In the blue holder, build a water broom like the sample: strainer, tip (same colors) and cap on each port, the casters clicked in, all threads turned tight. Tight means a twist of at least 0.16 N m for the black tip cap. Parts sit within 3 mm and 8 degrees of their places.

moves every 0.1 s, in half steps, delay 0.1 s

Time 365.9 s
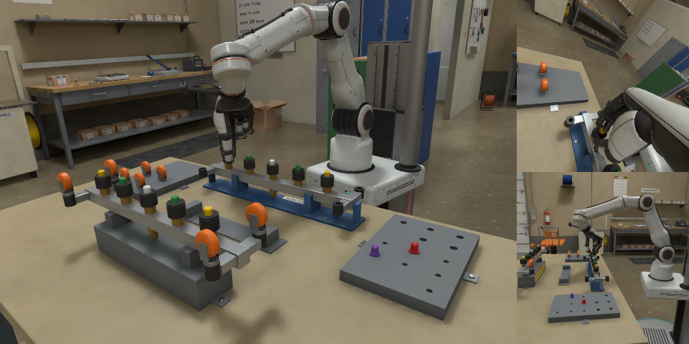C519 R475574497498600502512499599024t521545676i533590677m509589678r486561581l469558574e546491535

R498500503498606496500m500494498l500501499
R498502503497606498500m500495498
R498502503497600498500t503511497i500495499
R499500504497592498500t503509498i500497499m500496499
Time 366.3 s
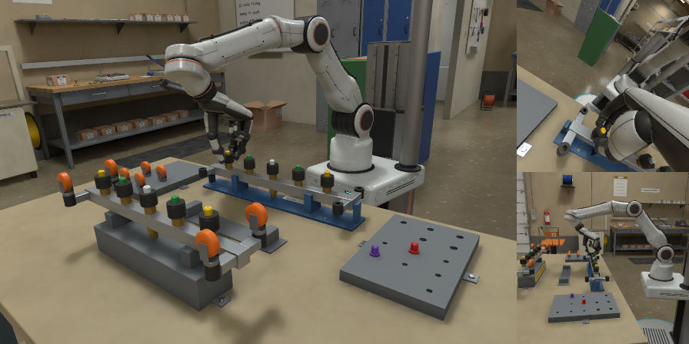C519 R475575497498600503574499567023t520545677i533590678m509589678r486561580l469559573e535497533

R499500504496580499500t503508498m500497499
R499500504496570499500t502507498
R499500504496542499500t502506498i499498499m500498499
Rt503507498
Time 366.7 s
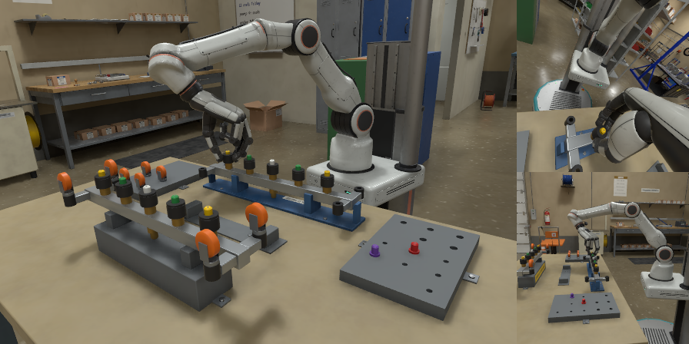C519 R475575497500600504599500511024t520544677i533590677m509589678r486561580l469559573e531498539

R501500503496502499500t503510498i499497499m500496499
Rt504515496i499494498m500494498
R501500503497504501500t504517495i499493498m500493498
R501500503497524501500
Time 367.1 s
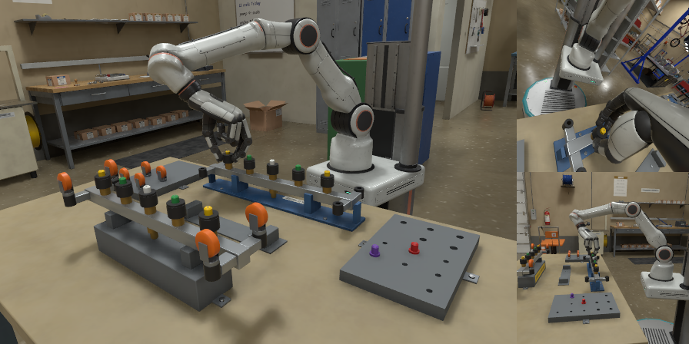C519 R475575498500600503600499504023t520545676i533590677m509589678r486561580l469559573e531497540

R501500503497544501500
R501498503497534501500
R501498503497514501500
hold
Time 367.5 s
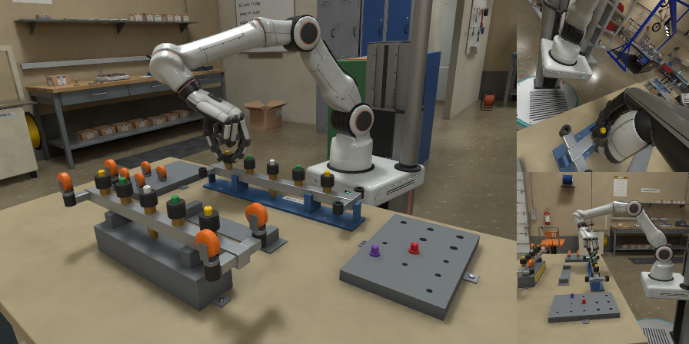C519 R475575498501600503598500482023t521545676i533590677m509589678r486561580l469559573e532495544

hold
R501500503497496501500t502512497i499495499m500495498
R501500503497494501500t501504499i500498499m500498499
R501498503497492501500t500499500i500501500m500501500
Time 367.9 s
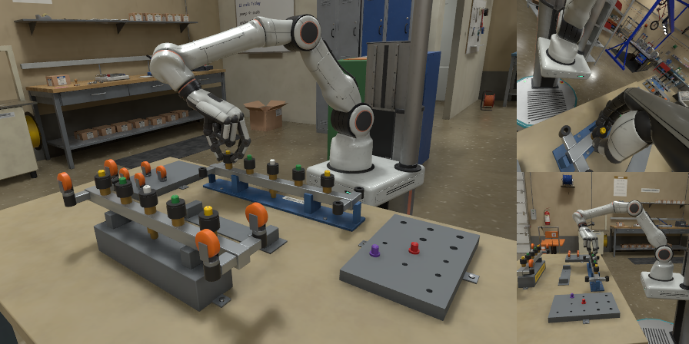C519 R475575498500600503598500483023t521545676i533590677m509589678r486561580l469559573e532495544

R502500501498488499500t500499500i500501500m500501500
R500500500500468500500t500498500i500502500m500502500
R501498498500448500500t500498500i500503500m500502500
R501498498500436500500t500497500m500503500
